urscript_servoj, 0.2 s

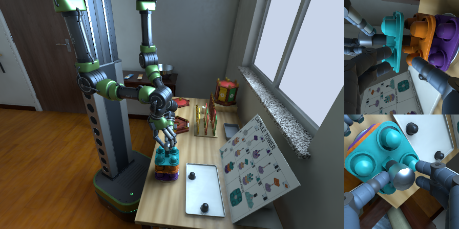R joints -8 -2 97 3 -110 11, 479 -165 182, 43 -1 -90, 90 -3 43, 34, tips 0 -24 145, 12 26 146, -12 26 146. L joints -27 -7 68 42 -31 -63, 435 -84 117, 51 -85 -15, -7 13 -99, 27, tips 0 23 146, 12 -22 147, -12 -22 146. Torso joints 792. Base. Camera 809 -675 722, -44 73 -53, 85 53 3
servoj([-0.1474, -0.0301, 1.7001, 0.0563, -1.9222, 0.1913]) # right
rq_move(187) # right
set_thumb([0.000, -0.024, 0.145]) # right
set_index([0.012, 0.026, 0.146]) # right
set_middle([-0.012, 0.026, 0.146]) # right
servoj([-0.4694, -0.1181, 1.1874, 0.7411, -0.5486, -1.1019]) # left
rq_move(200) # left
set_thumb([0.000, 0.023, 0.146]) # left
set_index([0.012, -0.022, 0.147]) # left
set_middle([-0.012, -0.022, 0.146]) # left
set_torso([0.792])
set_base([0.000, 0.000, 0.0000])

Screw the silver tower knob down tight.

servoj([-0.0912, -0.0139, 1.6822, -0.1334, -1.8930, -0.5372]) # right
rq_move(219) # right
set_thumb([0.000, -0.020, 0.144]) # right
set_index([0.012, 0.027, 0.146]) # right
set_middle([-0.012, 0.026, 0.147]) # right
servoj([-0.4687, -0.1164, 1.1850, 0.7416, -0.5491, -1.1025]) # left
rq_move(199) # left
set_base([0.000, 0.000, 0.0003])
